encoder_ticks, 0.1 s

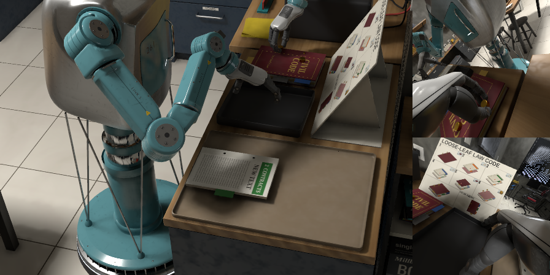R joints 56 25 -62 129 24 -96 84, 443 -20 103, 1 33 -94, 100 -4 0, 96, tips 15 -12 123, 21 106 124, 4 106 125. L joints 89 63 -97 86 124 -79 -103, 435 332 46, 0 0 -100, 45 89 0, 16, tips 15 -31 124, 24 -61 125, 6 -62 125. Torso joints 255. Base. Camera 806 -1446 1143, -27 73 -63, 95 30 -5
2684,2336,1348,3517,2321,959,3003,96,15,-12,123,21,106,124,4,106,125,3066,2769,946,3023,3462,1149,879,16,15,-31,124,24,-61,125,6,-62,125,255,0,0,2048

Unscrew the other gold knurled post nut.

2684,2335,1349,3518,2322,959,3003,96,15,-12,123,21,106,124,4,106,125,3078,2671,940,2954,3406,984,659,17,15,-31,124,24,-62,125,6,-63,125,255,0,0,2048
